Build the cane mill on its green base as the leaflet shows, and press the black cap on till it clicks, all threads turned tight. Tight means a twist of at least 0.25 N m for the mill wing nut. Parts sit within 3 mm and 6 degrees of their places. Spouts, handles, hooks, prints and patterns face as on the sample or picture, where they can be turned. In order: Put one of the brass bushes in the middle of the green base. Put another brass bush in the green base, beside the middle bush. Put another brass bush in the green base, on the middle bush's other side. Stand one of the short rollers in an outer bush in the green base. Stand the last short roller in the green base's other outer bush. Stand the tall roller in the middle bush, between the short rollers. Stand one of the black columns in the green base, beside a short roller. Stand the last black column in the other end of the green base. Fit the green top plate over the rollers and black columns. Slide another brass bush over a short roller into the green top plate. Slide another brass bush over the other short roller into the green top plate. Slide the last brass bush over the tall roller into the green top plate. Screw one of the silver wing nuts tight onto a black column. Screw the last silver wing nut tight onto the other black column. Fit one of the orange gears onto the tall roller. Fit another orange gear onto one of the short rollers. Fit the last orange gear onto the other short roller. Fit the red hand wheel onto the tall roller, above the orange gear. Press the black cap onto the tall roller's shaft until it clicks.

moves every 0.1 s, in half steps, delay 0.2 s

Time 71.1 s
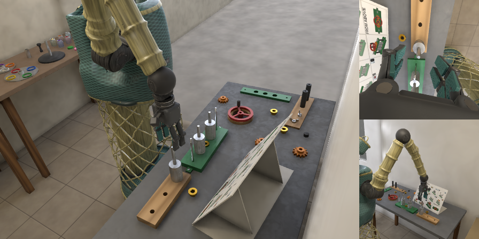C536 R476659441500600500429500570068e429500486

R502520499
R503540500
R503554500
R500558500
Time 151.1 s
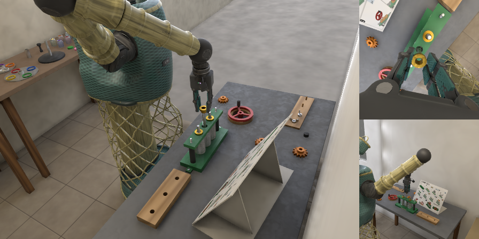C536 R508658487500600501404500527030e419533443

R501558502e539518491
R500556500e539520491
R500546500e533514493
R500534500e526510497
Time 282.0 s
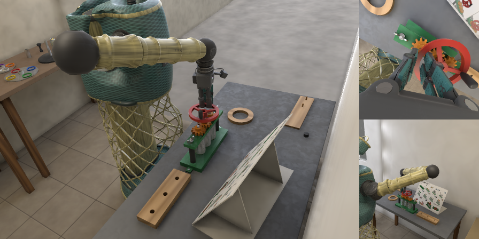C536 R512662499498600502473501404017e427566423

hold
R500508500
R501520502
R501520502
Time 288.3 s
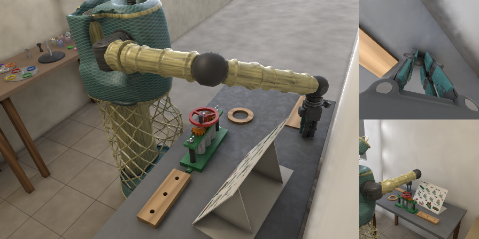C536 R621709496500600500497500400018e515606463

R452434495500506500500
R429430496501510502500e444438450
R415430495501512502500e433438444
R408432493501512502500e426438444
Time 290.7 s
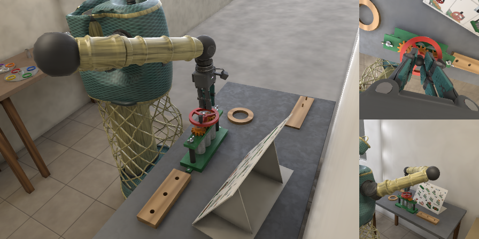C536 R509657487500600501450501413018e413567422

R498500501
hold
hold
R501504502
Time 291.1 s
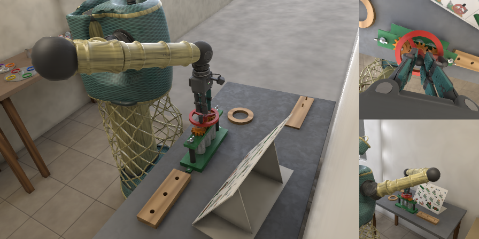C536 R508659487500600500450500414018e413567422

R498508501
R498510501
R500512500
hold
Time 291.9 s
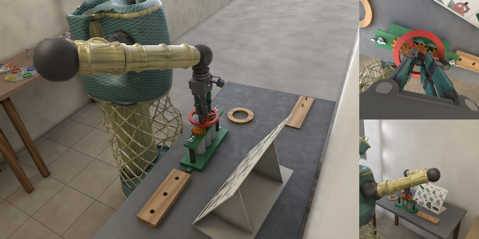C536 R508662487500600501450500414018e414568421

R500510500
R500520500
R498524501
R500532500
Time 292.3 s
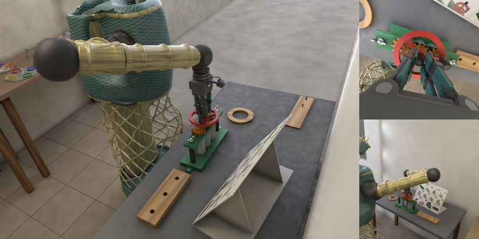C536 R508663487500600501449500414018e414568421

R500534500
hold
hold
R500522500e503516495
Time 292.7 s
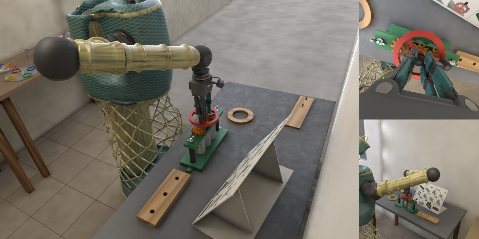C536 R508663487500600500449500414018e414568421

R500512500
R500504500
R498498501
hold
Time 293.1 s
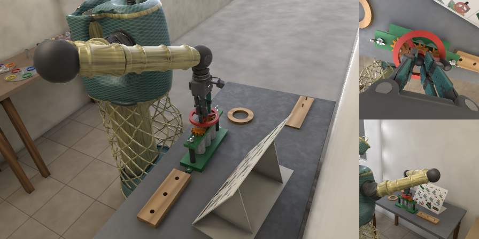C536 R508663487500600501449500414018e414569421

hold
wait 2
R501498502501500502513
hold
hold
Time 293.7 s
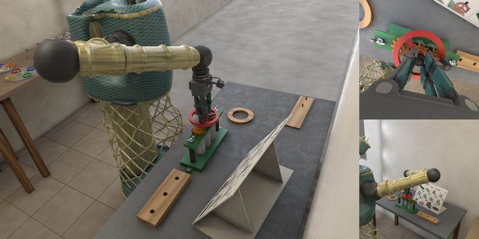C536 R508663487500600500449500414018e414569421

hold
hold
hold
R498474501
R495448497500500500529
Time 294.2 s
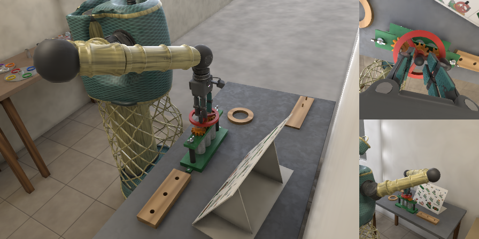C536 R508663487499600501449501414031e414569421

R479428481
R461422462e416512499
R446430444e395534496
R436444431e387550497
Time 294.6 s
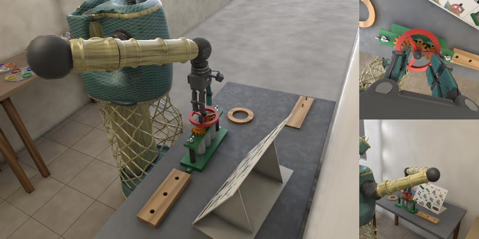C536 R505651484500600501449501414060e402568422

R432460427498500501500e388562499
R433472431
R447492445498500501500
R464506462
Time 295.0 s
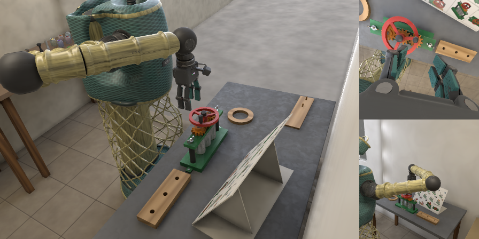C536 R491640470500600501449501414060e378581422

R485508481
hold
R501500502
hold
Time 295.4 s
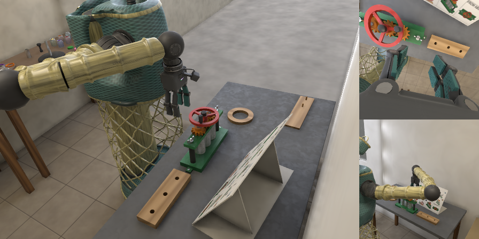C536 R485640463500600501449501414060e372587422

hold
hold
hold
hold
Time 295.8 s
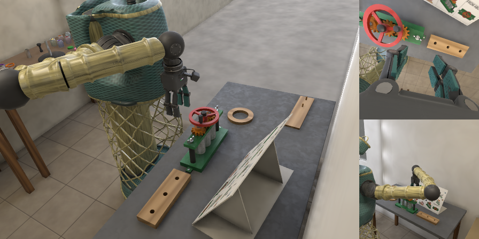C536 R485640463500600500449500414060e372587422

hold
hold
hold
hold
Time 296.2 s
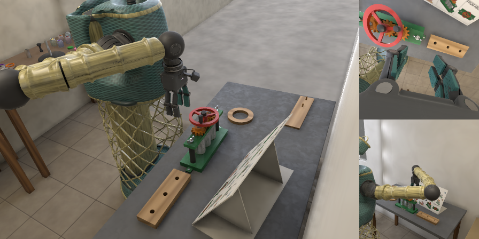C536 R485640463500600500449500414060e372587422

hold
hold
hold
hold
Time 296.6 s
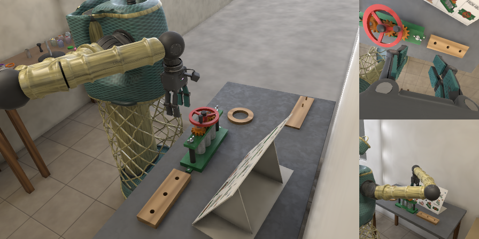C536 R485640463500600500449500414060e372587422

done
